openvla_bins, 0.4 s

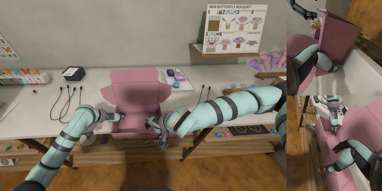R 45 162 482, 3 74 67, -65 -50 58, 57, tips 13 4 105, 18 74 105, 4 74 105. L -144 135 616, 1 29 96, -100 9 -2, 11, tips 12 -28 104, 18 -51 105, 3 -53 104. Base. Camera 1369, 1 -71 -70

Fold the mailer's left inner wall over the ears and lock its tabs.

118 127 129 129 127 130 181 128 128 128 128 128 128 128 128 128 128 128 128 128 126 129 1 128 128 128 128 128 128 128 128 128 128 128 128
